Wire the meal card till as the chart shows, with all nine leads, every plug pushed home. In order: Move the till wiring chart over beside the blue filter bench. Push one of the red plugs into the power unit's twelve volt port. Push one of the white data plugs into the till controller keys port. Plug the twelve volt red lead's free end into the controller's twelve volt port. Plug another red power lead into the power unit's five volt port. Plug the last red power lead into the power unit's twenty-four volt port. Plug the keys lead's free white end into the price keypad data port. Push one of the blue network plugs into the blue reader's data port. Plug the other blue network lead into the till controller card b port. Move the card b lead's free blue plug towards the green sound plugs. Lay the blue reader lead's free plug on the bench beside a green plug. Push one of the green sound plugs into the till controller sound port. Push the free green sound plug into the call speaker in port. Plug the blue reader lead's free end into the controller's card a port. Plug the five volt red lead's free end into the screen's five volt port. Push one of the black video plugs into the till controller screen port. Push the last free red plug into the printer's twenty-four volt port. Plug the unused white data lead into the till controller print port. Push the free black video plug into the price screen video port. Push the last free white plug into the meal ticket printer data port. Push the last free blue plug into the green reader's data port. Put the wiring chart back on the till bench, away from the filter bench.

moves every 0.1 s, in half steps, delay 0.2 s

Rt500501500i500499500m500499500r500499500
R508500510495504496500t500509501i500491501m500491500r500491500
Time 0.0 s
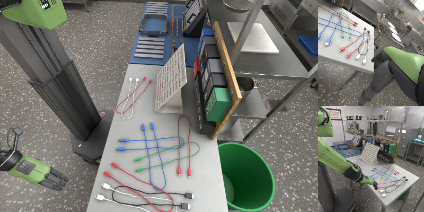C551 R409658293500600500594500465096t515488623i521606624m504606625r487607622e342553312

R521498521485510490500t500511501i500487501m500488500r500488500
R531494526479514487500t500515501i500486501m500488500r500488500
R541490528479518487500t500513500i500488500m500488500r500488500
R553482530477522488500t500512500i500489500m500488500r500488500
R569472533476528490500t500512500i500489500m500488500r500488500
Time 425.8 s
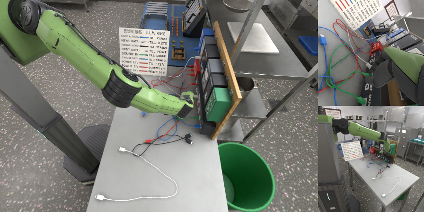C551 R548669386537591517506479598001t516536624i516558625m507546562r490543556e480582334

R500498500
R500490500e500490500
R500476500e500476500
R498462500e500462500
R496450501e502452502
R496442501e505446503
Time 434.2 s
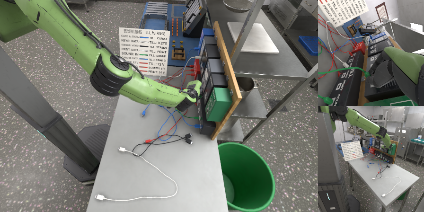C551 R556647385554581522508469595001t515537624i516559626m507546562r490543556e475571335

R497502503504500501500
R495502503509498502500
R497504503508500500500
R502504502506502499500
R507502503503502497500
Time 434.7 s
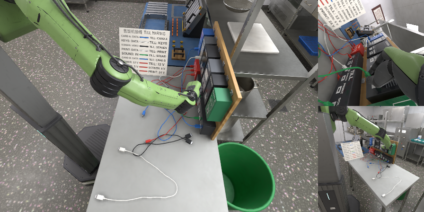C551 R555647385553580527508464593001t515537624i516559626m507546562r490543556e474573335

R507500503502502498500
R507500503502502498500
R506502501502502498500
hold
R500500502
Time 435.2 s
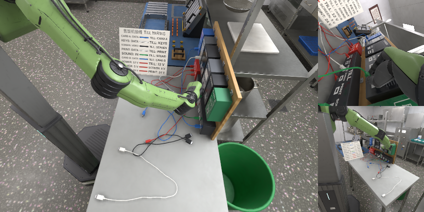C551 R557647386556578527509461592001t515537624i516559626m507546562r490543556e474576337

R500498502500500500500
hold
R500500500
R495500497504498499500
R493498495508496500500
R497498495506496499500
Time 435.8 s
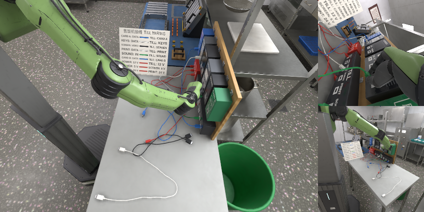C551 R557647386556578528509461592001t515537624i516559626m507546562r490543556e473577337

R501498496
R506498499502502498500
R508500500502504498500
R508502500502504498500
R506500501
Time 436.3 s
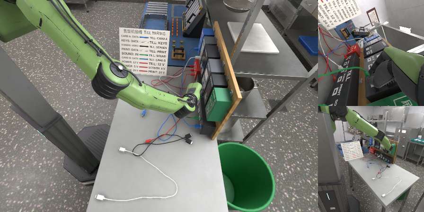C551 R557647385557576532507457590001t515537624i516559626m507546562r490543556e473578338

R504500501500502500500
hold
Ri502490497
Rt502511496i502488496
Rt502513495i502486495
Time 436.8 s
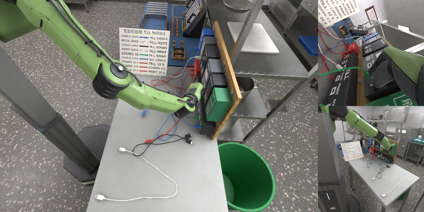C551 R558647385558575531509457590001t515537624i516559626m507546562r490543556e473579339

Rt502515494i502485494
Rt502519492i503481492
R503498497t503522491i504478491
R505496497500500498500t503516494i503485494
R505498497t502513496i502487496
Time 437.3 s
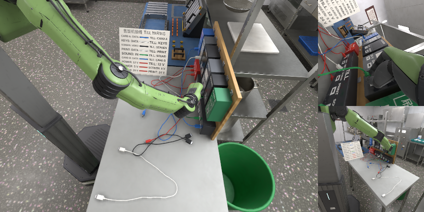C551 R559647385558575530509457590000t515537623i516558625m507546562r490543556e473579339

R505500497500502500500t502515494i502485494
Rt502518493i502482493
Rt502520492i503480492
Rt503522491i504478491
hold
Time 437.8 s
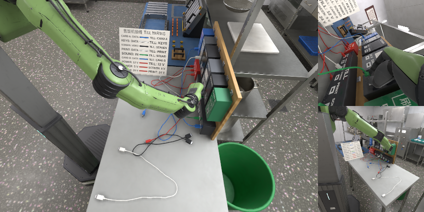C551 R559647384559575530509457590000t516537624i516558625m507546562r490543556e473579339

R505500497t503525488i505475488
R509500496500502498500t503528487i505473487
R511502495500504498500i505472486
R513502495500504498500i505472486
R513502495500504498500
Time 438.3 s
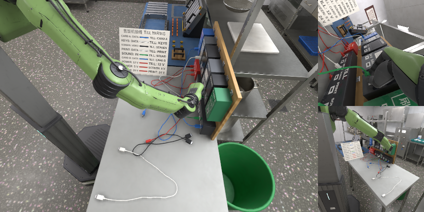C551 R560647384560575530510457590000t515538623i517558625m507546562r490543556e473579339

R513502495500504498500
R517502492500504498500
R519504492498506498500
R520504489498506498500
Ri505471485
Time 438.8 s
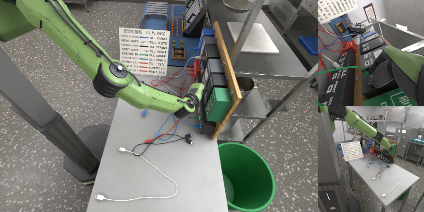C551 R561646384561574529511456589000t517537623i517558625m507546562r490543556e473580340

hold
hold
R521506491497504497500t501532484i506467482
R523508491497508497500t501533483i507466481
R524508490
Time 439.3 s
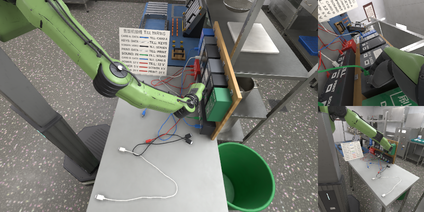C551 R561646384562573528512456589000t519537623i516558625m507546562r490543556e473580341

R524508488498506498500i506465480
Rt500533483
hold
Ri506465480
hold
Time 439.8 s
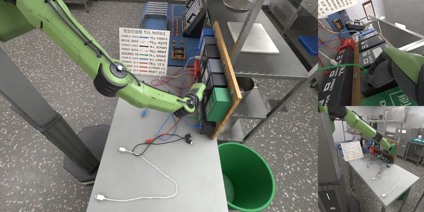C551 R563646384564572527513456589000t521538623i517558625m507546562r490543556e474582342

R516508490t499530485i505468483
R511508495498500500500t498526488i504472486
R510508498t498523490i504475488
Rt497521492i503477490
Rt497519493i503479491
Rt497518493i503480492
Rt498517493i502481492
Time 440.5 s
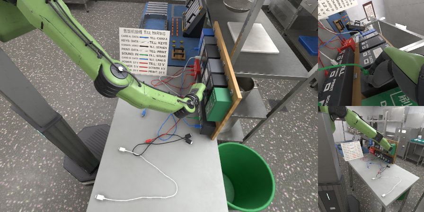C551 R563647384564572527512456589000t520537624i516558625m507546562r490543556e473581342

Ri501482493
R505506495500500502500t498516494
R501506496
R501504496498498502500i503483493
R499504496498498502500
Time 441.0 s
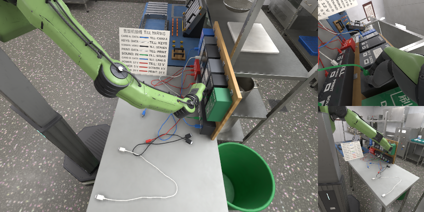C551 R562647384563572528512455589000t519537624i516558625m507546562r490543556e473581342

R499504496
Rt500515495
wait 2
R498504498
R496504501t500511496i502487496
Rt501504499i501495499
Rt501499500i500501500
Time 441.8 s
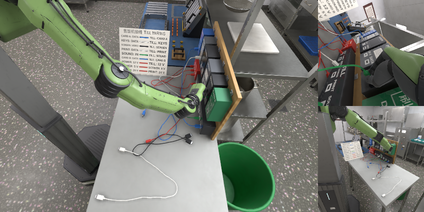C551 R562647384562573529511456589000t518537624i516559625m507546562r490543556e473581341

Rt501497500i500501499
Rt501496500i500502499
R498500500500500500500i500502500
Rt500498500
hold
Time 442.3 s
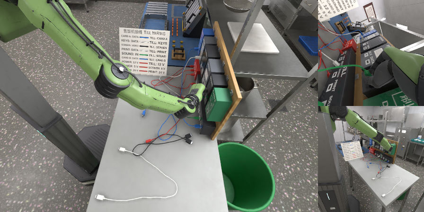C551 R562648384562573528511456589004t518535624i515562625m507546562r490543556e473581341

R496500501500500500500t499498500m500500502r500498504
R488502503498496502500t498498501m500498507r500497506
R476502503499492504500t497498501m500498509r500497507
R474502504501490506500m500499504r500499506
R476504503501492504500t499499500m499500502
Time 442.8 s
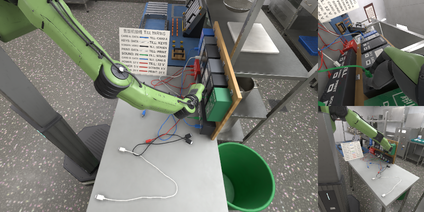C551 R560648384560574529510457590008t517531624i515564626m507544566r490541561e473580339

R486502501m499500502
R494500501500498502500m500501503r500500501
Rm500500502
Rt499506500i500495500m500500503
Ri500494500
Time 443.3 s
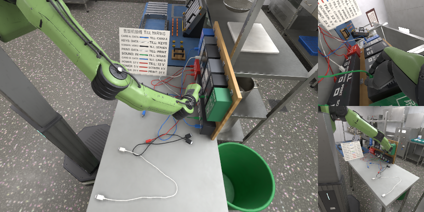C551 R556649385556576533507456590009t515530625i516564626m506544572r490540566e472579338

Rt500506500i501494500
Rt500506500i501494500
Rt500506500i501494500
Rt500506500i500497500
Rt500504499i500496499
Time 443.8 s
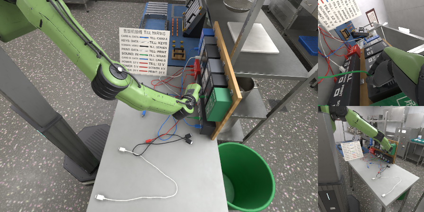C551 R556649385556576533507456590000t515538625i516557626m506544574r490540566e472579338

Rt501511496i502489496m500500499r500500499
Rt501517494i503482494m500500497r500500497
Rt502520492i504479491
Rm500500497r500500497
Ri504480492m500500497r500500497
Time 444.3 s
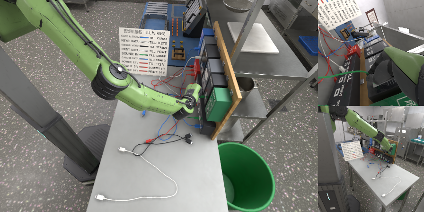C551 R556649385556576533507456590000t515540625i517555626m506544573r490540565e472579338

R504498499m500500497
R506496499500502498500m500500497r500500497
R508498498
R512498497500502498500m500500497r500501497
R514500497500504498500
